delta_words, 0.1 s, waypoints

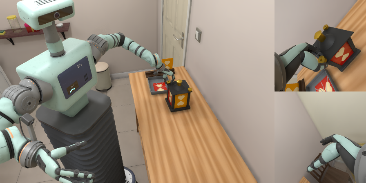R -150 426 270, 90 27 35, 36 -1 -93, 81, tips 13 -10 103, 18 89 104, 3 90 105. L 164 834 1106, -1 100 1, -100 -1 -5, 21, tips 14 -23 104, 19 -57 105, 5 -57 104. Base. Camera 1008, -4 63 77, 100 6 0

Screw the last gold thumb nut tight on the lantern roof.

R away 1 tipaway 0 L right 0 tipnear 1 cw 25 close 15t500486496i499506499m500505498 B500500500
